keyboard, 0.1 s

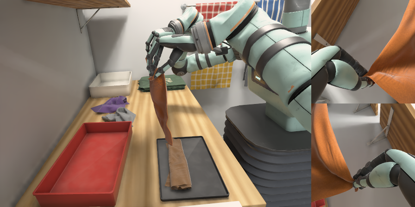R -24 114 677, -57 82 -3, -65 -48 -59, 0, tips 13 35 106, 19 43 106, 3 38 105. L -9 115 422, -57 82 -3, 76 51 -41, 0, tips 11 -32 105, 14 -42 105, 3 -39 105. Base. Camera 1258, -2 43 90, 100 5 0

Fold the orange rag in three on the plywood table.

R> w1 L> w1
